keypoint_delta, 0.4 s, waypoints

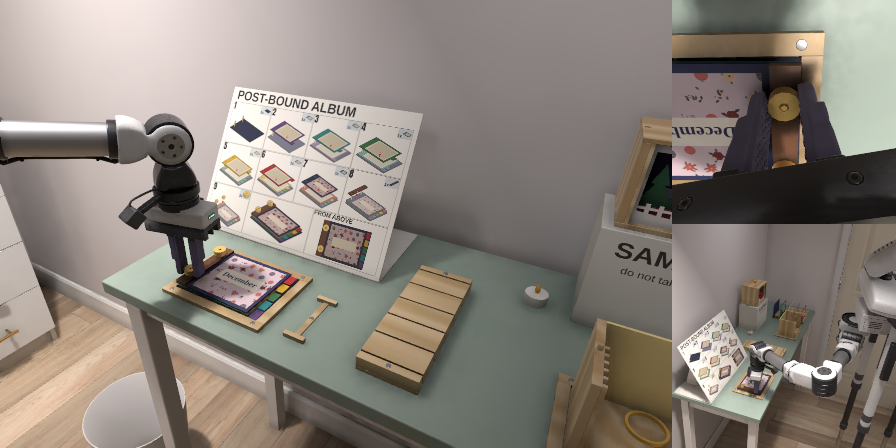R -245 432 632, 0 100 -1, -95 0 31, 22. Base. Camera 468, 0 48 88, 100 -1 0

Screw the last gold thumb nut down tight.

R500500500479500504522500497 B500500500
